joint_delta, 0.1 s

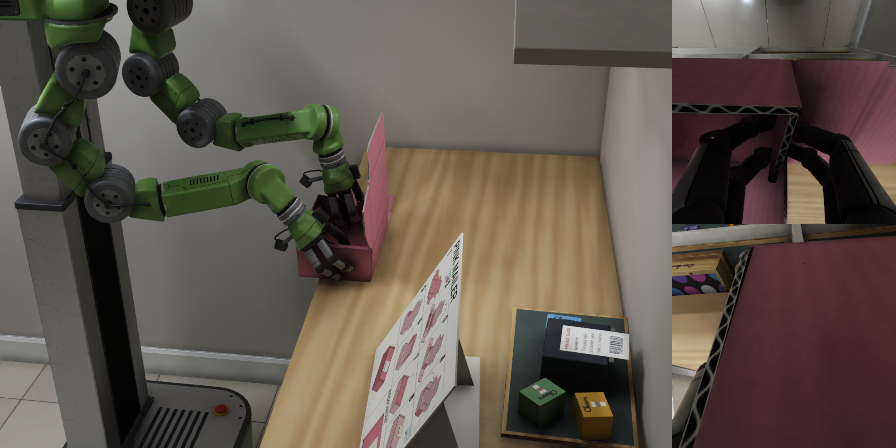R joints -18 -36 59 73 1 -66 -47, 544 -113 888, 68 -4 -73, 5 100 -1, 15, tips 18 -19 145, 18 12 143, -18 9 143, -18 -18 145. L joints -13 -17 53 69 31 -107 -44, 525 107 877, 29 -2 -96, 3 100 -1, 0, tips 18 -1 140, 18 -14 140, -18 -5 141, -18 10 143. Torso joints 763. Base. Camera 862 -1797 1931, -17 86 -48, 98 18 -3

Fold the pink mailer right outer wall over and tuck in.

R510494496507510522473497t500503500i500499499m500498499r500507498 L495496481506475534488500t500495498i500506500m500511494r500487494 B500500500
